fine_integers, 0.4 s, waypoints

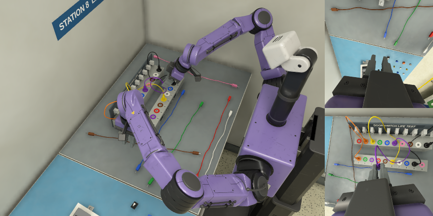R 525 -112 220, 49 14 -86, 26 -96 -1, 11. L 519 239 232, 7 11 -99, -100 -2 -7, 21. Base. Camera 149 740 1149, 27 -59 -76, -91 -42 0
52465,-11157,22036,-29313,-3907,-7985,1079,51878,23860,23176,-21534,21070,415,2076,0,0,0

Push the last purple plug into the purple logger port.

55074,-5106,11181,-25919,-6860,-11808,0,51874,23835,23189,-21534,21072,413,2076,-6,1,1
